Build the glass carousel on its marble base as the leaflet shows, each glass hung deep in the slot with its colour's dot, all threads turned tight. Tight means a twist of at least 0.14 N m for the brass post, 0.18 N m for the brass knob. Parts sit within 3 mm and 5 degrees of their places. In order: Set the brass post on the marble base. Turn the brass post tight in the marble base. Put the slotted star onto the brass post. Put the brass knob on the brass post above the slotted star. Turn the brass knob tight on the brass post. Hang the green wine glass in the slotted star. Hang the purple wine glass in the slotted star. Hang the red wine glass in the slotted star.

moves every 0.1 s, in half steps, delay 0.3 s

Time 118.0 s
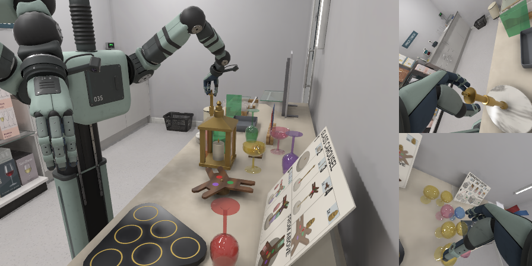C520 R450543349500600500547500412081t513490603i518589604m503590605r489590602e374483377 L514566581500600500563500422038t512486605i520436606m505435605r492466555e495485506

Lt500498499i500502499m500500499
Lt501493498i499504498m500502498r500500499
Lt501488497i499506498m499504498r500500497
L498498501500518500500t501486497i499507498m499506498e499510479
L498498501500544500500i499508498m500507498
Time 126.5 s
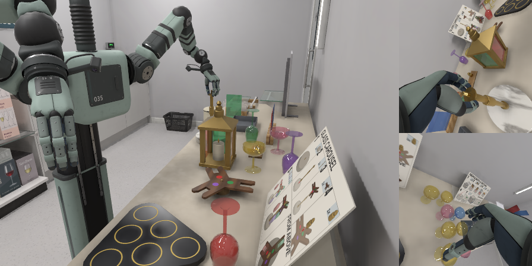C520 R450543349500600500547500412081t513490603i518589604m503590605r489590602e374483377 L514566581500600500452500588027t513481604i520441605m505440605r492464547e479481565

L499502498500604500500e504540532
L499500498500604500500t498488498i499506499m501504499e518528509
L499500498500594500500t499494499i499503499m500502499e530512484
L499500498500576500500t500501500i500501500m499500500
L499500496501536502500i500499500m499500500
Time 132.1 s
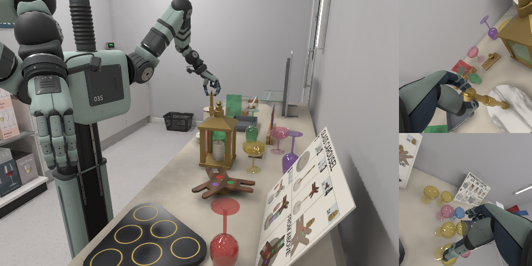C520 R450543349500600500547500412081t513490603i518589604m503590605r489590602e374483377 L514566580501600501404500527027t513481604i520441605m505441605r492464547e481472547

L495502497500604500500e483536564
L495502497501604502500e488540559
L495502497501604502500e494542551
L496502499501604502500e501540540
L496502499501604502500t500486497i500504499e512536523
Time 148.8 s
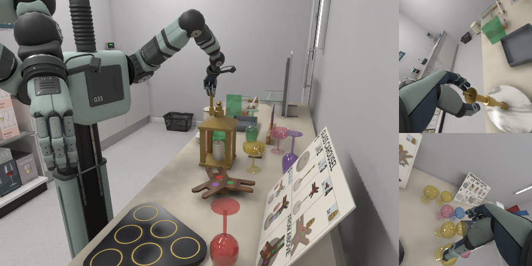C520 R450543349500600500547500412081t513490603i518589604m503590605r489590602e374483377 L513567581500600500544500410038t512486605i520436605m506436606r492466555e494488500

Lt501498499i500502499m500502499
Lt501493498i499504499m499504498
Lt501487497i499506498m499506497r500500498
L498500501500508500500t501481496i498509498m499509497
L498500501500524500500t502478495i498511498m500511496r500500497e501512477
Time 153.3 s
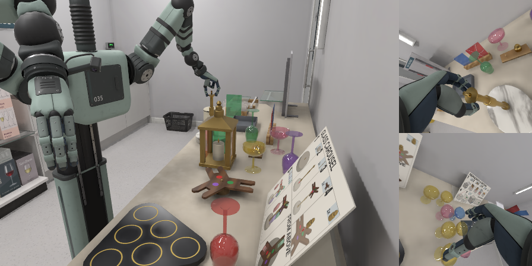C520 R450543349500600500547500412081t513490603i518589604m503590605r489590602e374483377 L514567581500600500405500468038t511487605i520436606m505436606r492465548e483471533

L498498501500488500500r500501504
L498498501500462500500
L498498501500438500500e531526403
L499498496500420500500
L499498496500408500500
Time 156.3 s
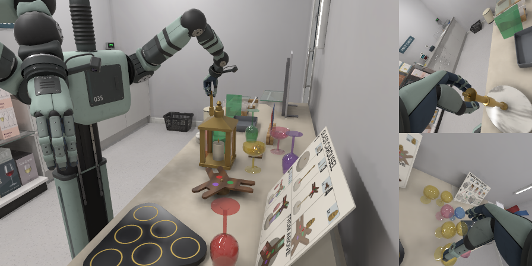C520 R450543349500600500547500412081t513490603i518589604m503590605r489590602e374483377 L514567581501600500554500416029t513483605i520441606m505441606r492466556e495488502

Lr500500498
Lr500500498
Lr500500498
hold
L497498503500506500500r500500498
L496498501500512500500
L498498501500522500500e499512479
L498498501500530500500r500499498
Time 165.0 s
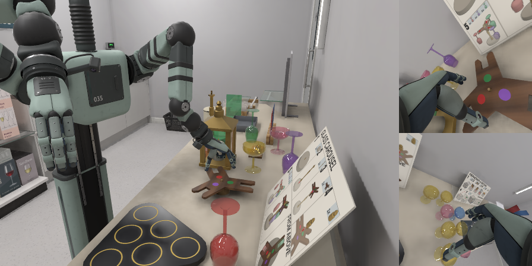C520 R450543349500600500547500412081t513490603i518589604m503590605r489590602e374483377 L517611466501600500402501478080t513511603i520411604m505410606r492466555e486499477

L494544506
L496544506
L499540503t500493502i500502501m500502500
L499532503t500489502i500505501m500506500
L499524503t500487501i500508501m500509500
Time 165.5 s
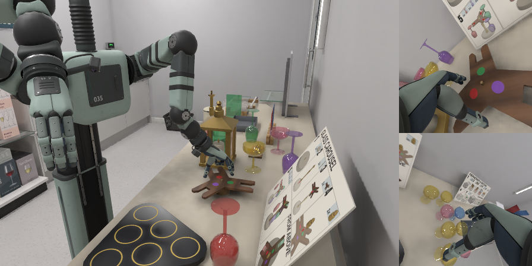C520 R450543349500600500547500412081t513490603i518589604m503590605r489590602e374483377 L516620467500600500402500479080t513511603i520411604m505410606r492466555e487506476

Lt500488500m500510500
Lt500502500i500498500m500511500
Lt500499500i500501500m499500500
Lt500492501i499506501m500501500r500500498
Lt500482500i499512501m500502500
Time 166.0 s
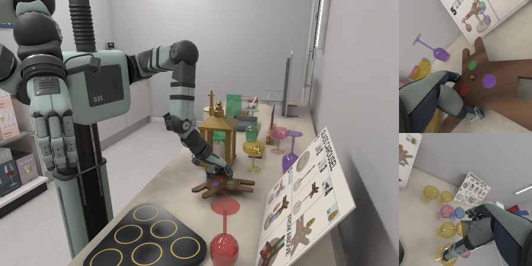C520 R450543349500600500547500412081t513490603i518589604m503590605r489590602e374483377 L516627467500600500402500479066t513498604i520418605m505420605r492466555e488513474

Lt501482500i499509501m500505500r500500497
Lt501483499i500511500m500507499
Li499512500m500506499r500500498
Lr500500498
Li499510501r500500498
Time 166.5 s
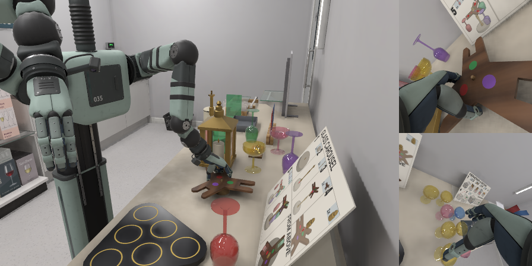C520 R450543349500600500547500412081t513490603i518589604m503590605r489590602e374483377 L516626467500600500402500479056t513492605i520420605m505426605r492466553e488513474

L499490503
L499474503t501487499i499509501r500500498
L501450502500496500500
L504426501498488501500
L509410501498480501500t502488499r500499498
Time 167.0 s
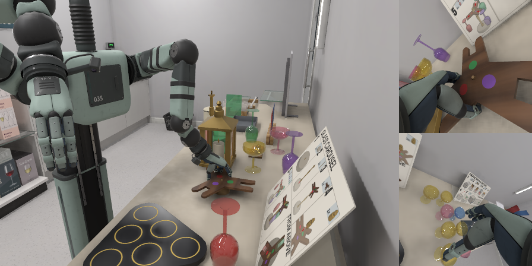C520 R450543349500600500547500412081t513490603i518589604m503590605r489590602e374483377 L516625467500600500402500479052t513491604i520422605m505430605r492466550e488512474

L513402502500474500500
L518398503500472500500
L520396502498472501500
L522396503498472501500t501490500i500509501r500499499
L524396503501470502500
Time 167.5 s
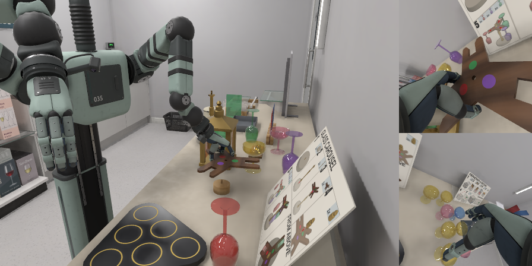C520 R450543349500600500547500412081t513490603i518589604m503590605r489590602e374483377 L519601467500600500408500461051t513490604i520422605m505430605r492465548e484491481

L523396507501470502500
L524398515500472500500
L525404530500472500500i499510501
L522412547500472500500t501488499
L520424567500470500500
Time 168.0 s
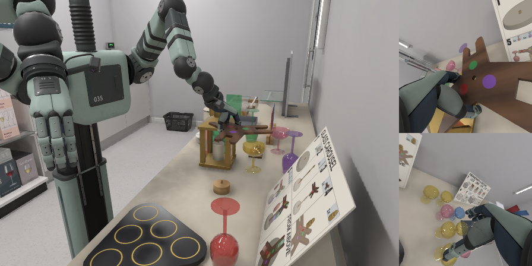C520 R450543349500600500547500412081t513490603i518589604m503590605r489590602e374483377 L526573468500600500422499438052t513491604i520422605m505430605r492464547e477477490

L519436582500470500500
L516452594500472500500t501489500i499509501
L512468601500472500500
L509480604500472500500
L508490607500472500500
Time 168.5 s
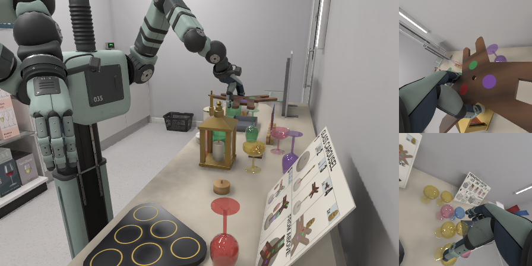C520 R450543349500600500547500412081t513490603i518589604m503590605r489590602e374483377 L531555483500600500439500420051t513490604i520422605m505430605r492464547e474469499

L506496608501470502500i499510501
L504498606501470502500
L502500607502472499500
L500500608502472499500
L495500607500472500500t502487499e514506554
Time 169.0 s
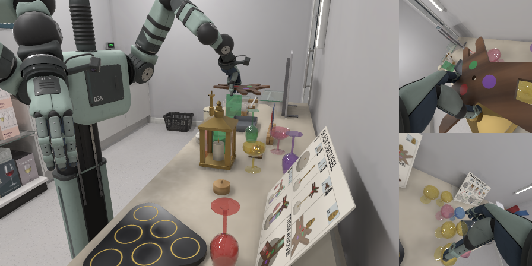C520 R450543349500600500547500412081t513490603i518589604m503590605r489590602e374483377 L533551513499600499466499406052t513491604i520422605m505430605r492464547e476466516

L495500607500470500500
L493500608500470500500
L491500606502472499500e499502528
L486500604502472499500t501489500i499509501e497502524
L481498603502472499500e502506533
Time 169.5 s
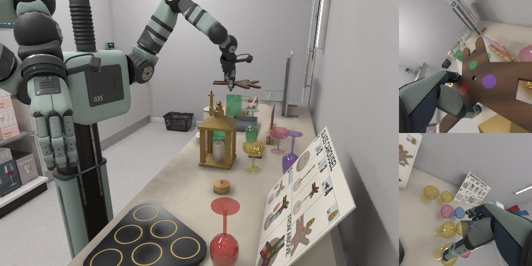C520 R450543349500600500547500412081t513490603i518589604m503590605r489590602e374483377 L533551539499600499490499401052t513490604i520422605m505430605r492464547e478466528

L480498604500472500500
L476502605500470500500
L476504605500470500500e508510523
L475508603502472499500t501487499i499510501e510512518
L476512592502474499500
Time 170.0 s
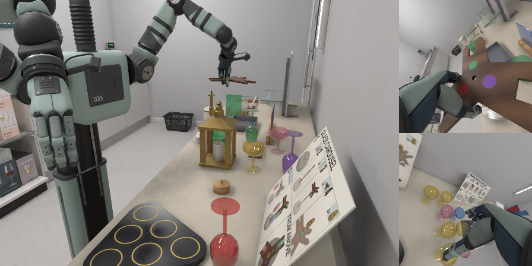C520 R450543349500600500547500412081t513490603i518589604m503590605r489590602e374483377 L529551570499600499519499402052t513491604i520422605m505430605r492464547e478468541

L477520577502476499500
L483526556502482499500
L490528533500488500500
L494520515500492500500t501489500i499509501
hold
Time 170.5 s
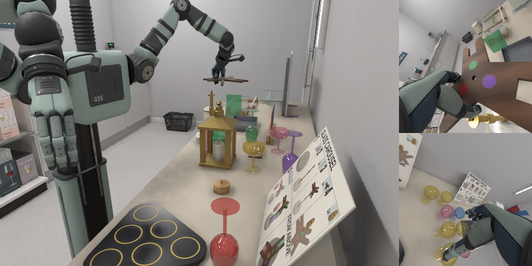C520 R450543349500600500547500412081t513490603i518589604m503590605r489590602e374483377 L524555592499600500540500408052t513490604i520422605m505430605r492464547e481472547

hold
hold
Lt501487499i499510501
hold
hold
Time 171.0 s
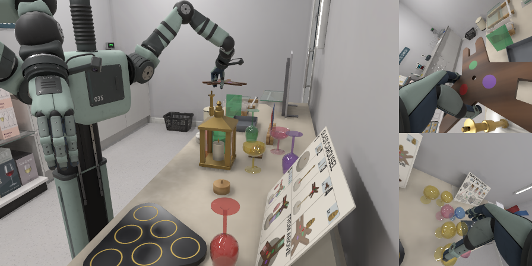C520 R450543349500600500547500412081t513490603i518589604m503590605r489590602e374483377 L523559594499600499544500410052t513491604i520422605m505430605r492464547e483475550

L497498497
L495498497
Lt501489500i499509501
hold
hold
L488498489
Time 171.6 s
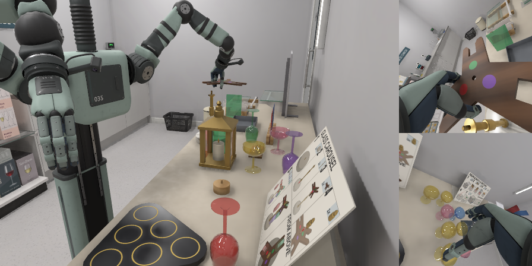C520 R450543349500600500547500412081t513490603i518589604m503590605r489590602e374483377 L523559594499600500544500410052t513490604i520422605m505430605r492464547e483475550

L475498477t501487499i499511501e485482488
L462496462e478472471
L453496452e474466458
L447496448i499509501e471466451
L449498447e470468449
L456508456t501489500e479478456
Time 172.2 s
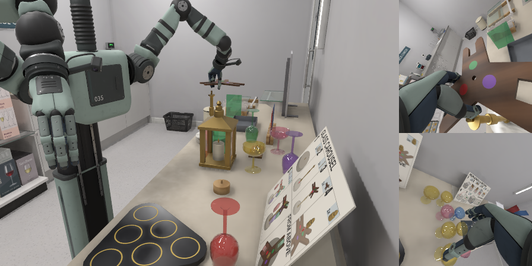C520 R450543349500600500547500412081t513490603i518589604m503590605r489590602e374483377 L518559590499600499544500410052t513490604i520422605m505430605r492464547e480471547

L463518466e491488465
L479526482e505498477
L492526496t502488499i499511501e515506489
L499516503e511506496
Le504502499
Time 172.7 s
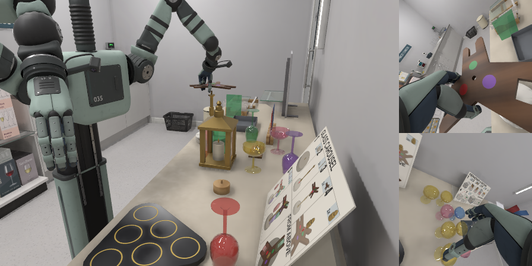C520 R450543349500600500547500412081t513490603i518589604m503590605r489590602e374483377 L506561577499600500545500410052t513491604i520422605m505430605r492464547e473464536

L498498501499500498500i499509502
hold
hold
L498500501
L498502501e505502484
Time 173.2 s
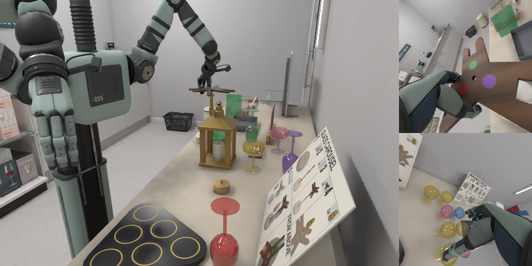C520 R450543349500600500547500412081t513490603i518589604m503590605r489590602e374483377 L506565576499600499545500411052t513490604i520422605m505430605r492464547e475465535

L496504501e508502479
L496504501e509502482
L496504501
L498504501
L498506501
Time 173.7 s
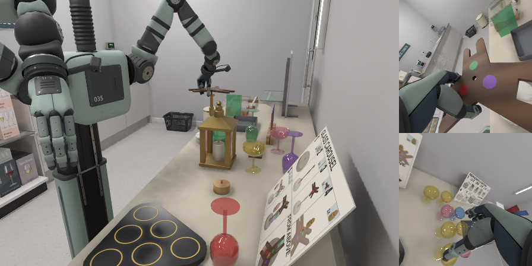C520 R450543349500600500547500412081t513490603i518589604m503590605r489590602e374483377 L505565576500600499545500411053t513491604i520420605m505430605r492464547e476465532

L498508501
L498510501
L498510501
L498508501
L498508501
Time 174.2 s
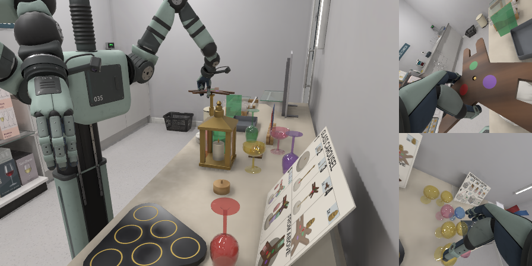C520 R450543349500600500547500412081t513490603i518589604m503590605r489590602e374483377 L505567576500600499545500411053t513491604i520420605m505430605r492464547e478466532

L498508501
L499506503
L498498501
Lt500489500i500511501
hold
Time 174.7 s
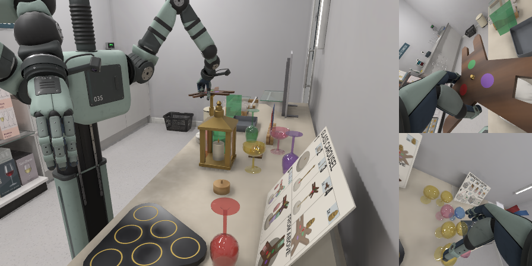C520 R450543349500600500547500412081t513490603i518589604m503590605r489590602e374483377 L505570576500600500545500411053t514491604i520420605m505430605r492464547e479467533

hold
L498498501
hold
Lt501490500i499508501
Lt500496500i500503500
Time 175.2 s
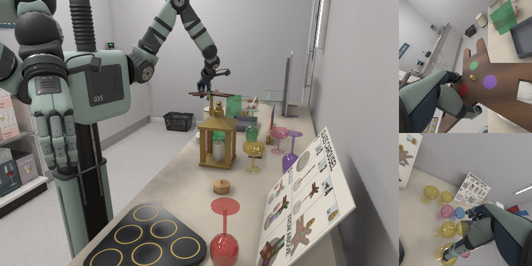C520 R450543349500600500547500412081t513490603i518589604m503590605r489590602e374483377 L505570576500600499545500411053t513492604i520421605m505430605r492464547e479467533

Lt500501500i500499500
Lm500499500
Lt500501500m500498500
Li500500501
Lt500502500i500499500m500497500
Lt500508500i500495500m500492500r500501502
Lt500513500i499493499m500488501r500502506
Lt500516498i499493498m500487500r500502507
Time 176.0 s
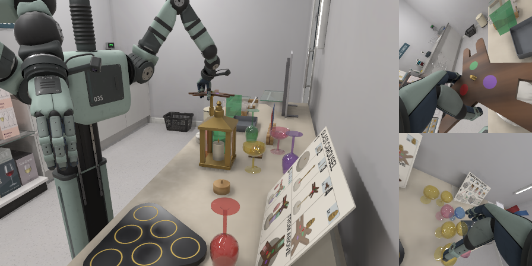C520 R450543349500600500547500412081t513490603i518589604m503590605r489590602e374483377 L505570576500600499545500411058t513494604i521418605m505429605r492464547e479467533

Lt500510498i499497499m500489500r500501505
Lt500504499i500501500r500500503
Lr500500502
hold
hold
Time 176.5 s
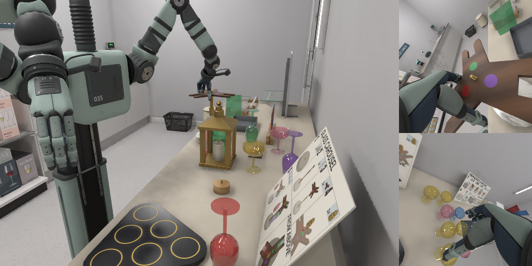C520 R450543349500600500547500412081t513490603i518589604m503590605r489590602e374483377 L505569576500600499545500411080t513510603i520411604m505414605r492466553e479467533

Li501496499
hold
Li501495498
Li500498499
Li500499500
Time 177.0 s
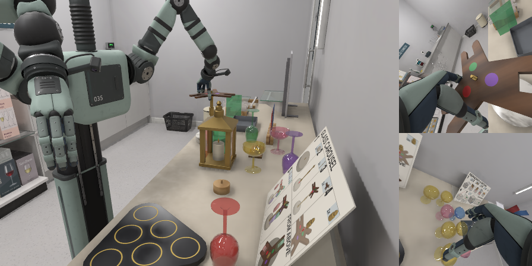C520 R450543349500600500547500412081t513490603i518589604m503590605r489590602e374483377 L505569576500600499545500411080t512511603i520412605m505411605r492466555e479467533

hold
L496498501
L496482501
L499464503e481486475
L500444500500502500500e475482449
L503434495500504500500e470482436
L516438486500508500500e477488444
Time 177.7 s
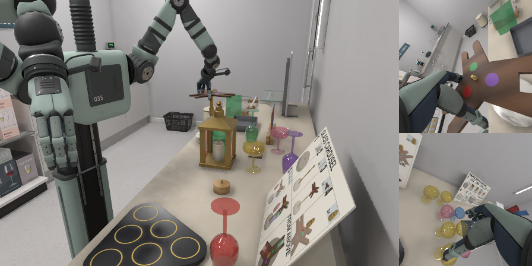C520 R450543349500600500547500412081t513490603i518589604m503590605r489590602e374483377 L505568576500600499545500411080t512511603i520411604m505411605r492466555e478466532

L534454476500510500500t500499500i500504501m500502500
L556472460500512500500t500495501i500507501m500505500
L574488450500516500500t500492501i500510501m500509500
L584496443500518500500t500490501i500510500m500511500
L586500440500518500500t500489500i500511500m500511500
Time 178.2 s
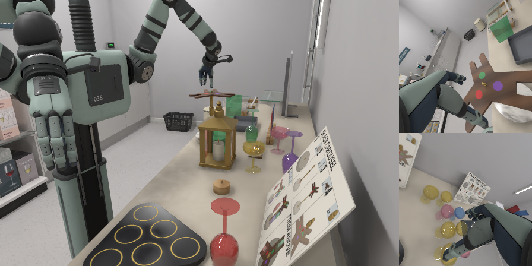C520 R450543349500600500547500412081t513490603i518589604m503590605r489590602e374483377 L509554573500600500540500408080t513510603i520412604m505411605r492466555e472463519

L582500441500516500500t500489500i500505500m500511500
L579502445499516498500t500495500i500505500m500505500
L573520448499516498500t500495500i500504500m500504500
L568542452499516498500t500495500i500503500m500501500
L560562459500518500500t500499500i500501500
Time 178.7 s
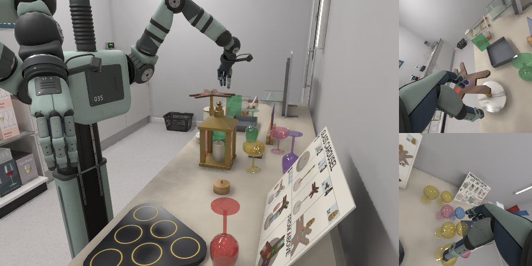C520 R450543349500600500547500412081t513490603i518589604m503590605r489590602e374483377 L531552558499600500525501403057t513496604i520427605m505426605r492466555e479469510

L555576463500518500500t500498500i500501500m500501500
L550586467499518498500
L545590470499518498500
L540592474499518498500
L538592475499518498500
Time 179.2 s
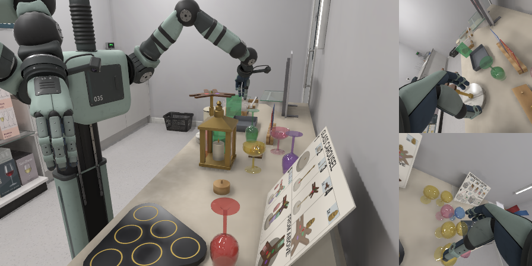C520 R450543349500600500547500412081t513490603i518589604m503590605r489590602e374483377 L550565545499600501510501400049t513491604i520430605m505429605r492466555e491481505

L536594475499518498500
L532594477499518498500
L527586480499516498500
L521574487501514497500
L512556492502510499500
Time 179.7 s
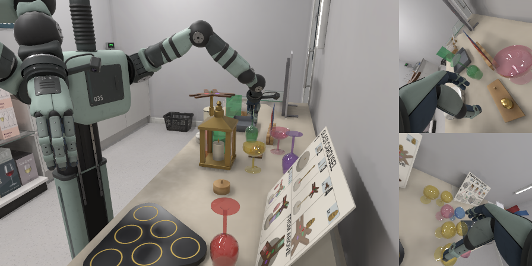C520 R450543349500600500547500412081t513490603i518589604m503590605r489590602e374483377 L561591537499600500493500400047t513491604i520431605m505430605r492466555e502499503

L503538497500506500500
L500518500
hold
hold
L496514499
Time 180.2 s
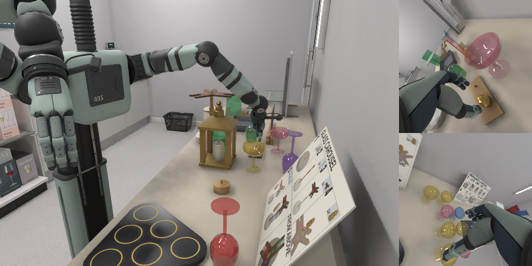C520 R450543349500600500547500412081t513490603i518589604m503590605r489590602e374483377 L566609533499600501482501402047t513491604i520431605m505430605r492466555e506515501

L494532496499500498500
L496546495
L499550498t500499500i500502500m500502500
L498544501t500495500i500505500m500505500
L496532501t500492500i500508500m500508500
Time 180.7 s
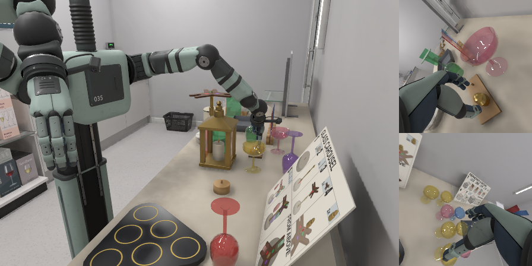C520 R450543349500600500547500412081t513490603i518589604m503590605r489590602e374483377 L566614532500600500482500402047t513491604i520431605m505430605r492466555e507520501

L496516501t500489500i500510500m500510500
Lt500494500i500505500m500505500
Lt500497500i500505500m500505500
Lt500497500i500505500m500505500
Lt500497500
